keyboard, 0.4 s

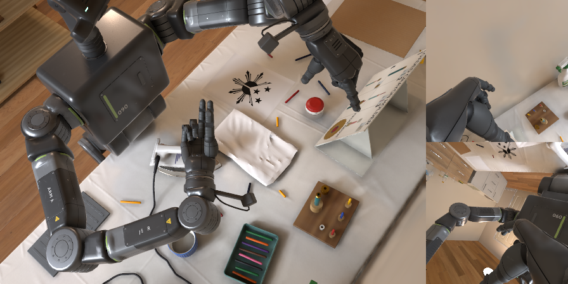R -114 729 494, 13 -69 72, -16 70 70, 96, tips 15 -12 123, 23 106 124, 6 106 125, -10 40 66, -21 39 60. L 138 697 491, 0 100 0, -76 0 65, 72, tips 15 12 123, 15 -105 124, 6 -44 75, -10 -40 66, -21 -39 59. Base. Camera 1270, -12 86 49, 99 14 0

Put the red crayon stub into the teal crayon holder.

R> d66 f20 s55 i37 q8 j37 L> x1
